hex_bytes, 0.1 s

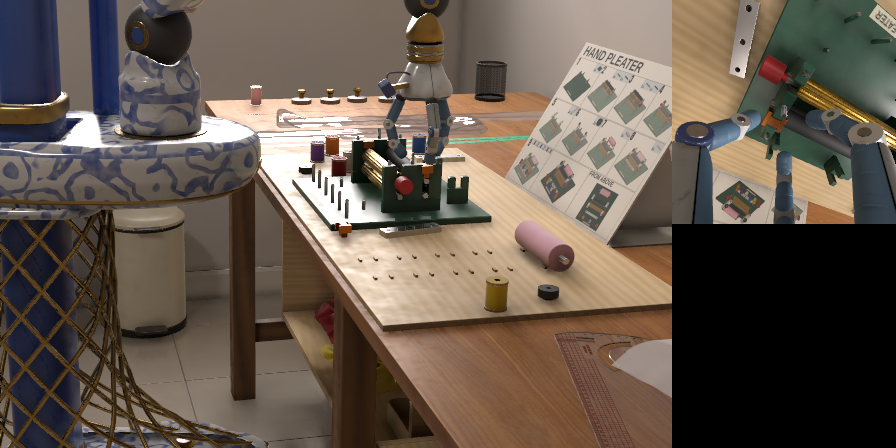R 151 418 1812, 2 100 0, -24 1 97, 53, tips 0 -36 147, 29 17 147, -29 17 147. Base. Camera 1338, 1 29 96, 100 -2 0

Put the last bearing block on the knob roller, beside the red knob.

8AC78C7A37FA8087F19B5800800800800800800800800800800800800
